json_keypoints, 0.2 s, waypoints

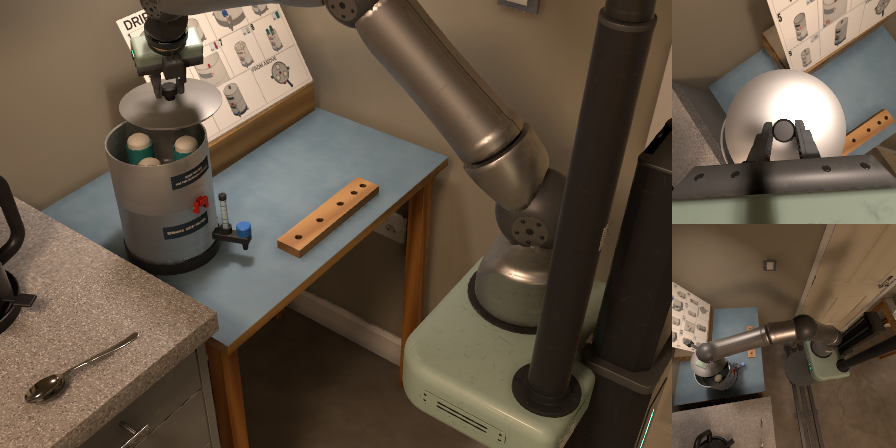R 730 31 1108, 35 -21 -91, -51 -86 0, 29. Base. Camera -284 891 1809, 48 -63 -61, -80 -60 -1
{"arm": {"points": [688.1, 56.5, 1218.0, 742.4, 52.5, 1108.3, 717.4, 10.3, 1108.5]}, "base": [0.0, 0.0, 0.000]}

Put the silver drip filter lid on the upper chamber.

{"arm": {"points": [688.9, 100.9, 1190.3, 735.8, 85.0, 1080.5, 725.6, 67.8, 1080.4]}, "base": [0.0, 0.2, 0.000]}
